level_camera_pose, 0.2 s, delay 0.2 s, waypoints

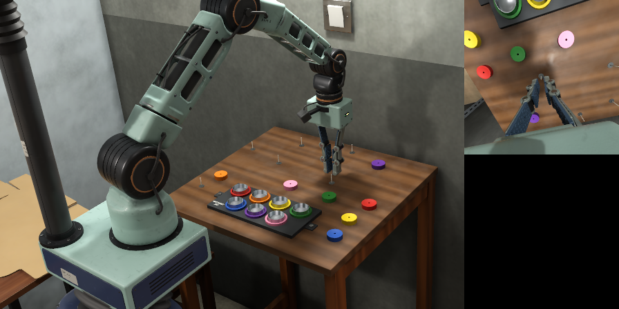R 163 833 1495, 0 100 0, -76 0 65, 14. Base. Camera 882, -5 46 89, 99 11 0
R541708624500600500424500565014 B500500500

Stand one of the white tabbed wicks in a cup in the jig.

R541711624500600500424500565014
